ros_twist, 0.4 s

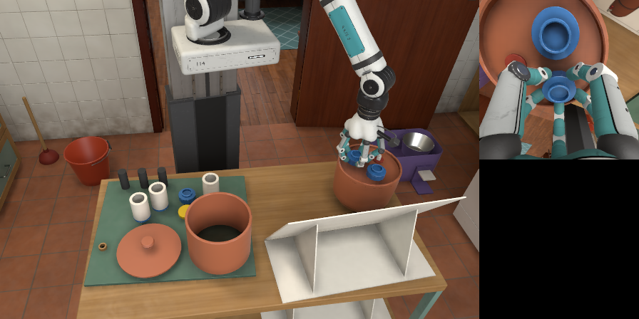R 531 334 156, 0 0 -100, -58 -82 0, 46, tips 0 -31 147, 29 -10 146, 18 25 146, -18 25 147, -29 -10 147. Base. Camera 1265 -246 922, -71 21 -67, 28 96 1

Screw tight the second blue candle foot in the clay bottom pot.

twist: {linear: {x: 0.000, y: 0.000, z: 0.002}, angular: {x: 0.00, y: 0.00, z: -0.15}}
gripper: {position: 0.032}
thumb: {thumb_x: 0.000, thumb_y: -0.004, thumb_z: 0.002}
index: {index_x: 0.005, index_y: -0.002, index_z: 0.003}
middle: {middle_x: 0.004, middle_y: 0.004, middle_z: 0.002}
ring: {ring_x: -0.003, ring_y: 0.004, ring_z: 0.004}
little: {little_x: -0.006, little_y: -0.002, little_z: 0.003}
cmd_vel: {linear: {x: 0.000, y: 0.000}, angular: {z: 0.000}}
